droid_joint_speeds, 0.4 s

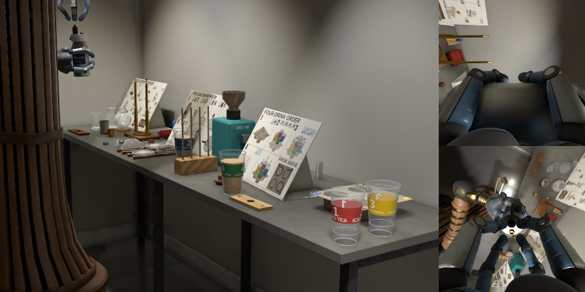R joints 20 110 -87 110 110 -86 155, 539 68 619, 0 -1 -100, 42 -91 1, 35, tips 0 -27 178, 27 0 179, 0 27 179, -27 0 179. L joints 76 -45 -47 128 60 -86 137, 571 3 420, 70 -71 3, 49 51 71, 39, tips 0 32 174, 25 2 173, -3 -26 173, -25 -2 172. Torso joints 549. Base. Camera -2275 -1439 604, 95 26 -19, 27 -96 1

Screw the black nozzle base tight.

[0.01, 0.00, 0.00, 0.01, 0.00, 0.00, 0.00, 0.82, 0.000, 0.000, 0.000, 0.000, 0.000, 0.000, 0.000, 0.000, 0.000, 0.000, 0.000, 0.000, 0.00, 0.00, 0.00, 0.00, -0.01, 0.00, 0.00, 0.88, 0.000, 0.000, 0.000, 0.000, 0.000, 0.000, 0.000, 0.000, 0.000, 0.000, 0.000, 0.000, 0.000, 0.061, 0.116, 0.183]
